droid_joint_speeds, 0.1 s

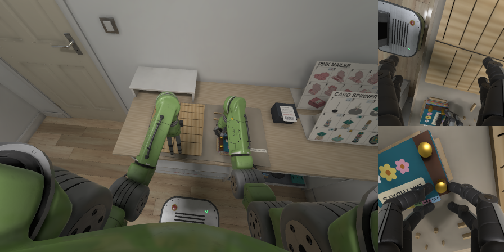R joints -7 7 22 76 131 132 69, 517 -147 67, 0 0 -100, 35 94 0, 22, tips 18 -19 146, 18 19 146, -18 19 146, -18 -19 147. L joints -15 -36 81 66 57 -144 -93, 415 111 167, 0 0 -100, 97 26 0, 126, tips 18 74 147, 18 -75 147, -18 -74 147, -18 74 147. Torso joints 765. Base. Camera 101 7 816, 51 5 -86, 10 -99 0

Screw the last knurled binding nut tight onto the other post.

[-0.09, -0.09, 0.20, -0.16, 0.04, -0.10, -1.91, 0.82, 0.000, 0.000, 0.000, 0.000, 0.000, 0.000, 0.000, 0.000, 0.000, 0.000, 0.000, 0.000, 0.00, 0.00, 0.00, 0.00, 0.00, 0.00, 0.00, 0.00, 0.000, 0.000, 0.000, 0.000, 0.000, 0.000, 0.000, 0.000, 0.000, 0.000, 0.000, 0.000, 0.000, 0.000, 0.000, 0.00]
